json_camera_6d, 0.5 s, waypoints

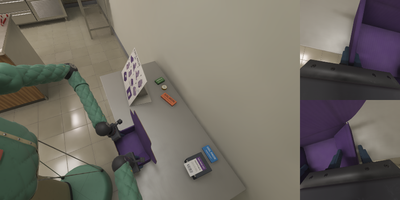R -68 385 892, 36 32 87, 42 78 -46, 50. L -199 247 1038, 39 36 85, 44 73 -51, 9. Base. Camera 1814, 2 -59 -81
{"right": {"position": [-0.068, 0.385, 0.892], "rotation": [0.831, -0.537, -0.144, 0.423, 0.779, -0.463], "gripper": 0.050}, "left": {"position": [-0.199, 0.247, 1.038], "rotation": [0.809, -0.575, -0.122, 0.444, 0.734, -0.514], "gripper": 0.009}, "base": [0.000, 0.000, 0.000]}

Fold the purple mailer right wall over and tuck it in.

{"right": {"position": [-0.059, 0.408, 0.915], "rotation": [0.819, -0.559, -0.130, 0.423, 0.741, -0.523], "gripper": 0.018}, "left": {"position": [-0.201, 0.247, 1.041], "rotation": [0.812, -0.568, -0.136, 0.430, 0.739, -0.518], "gripper": 0.000}, "base": [0.000, 0.000, 0.000]}
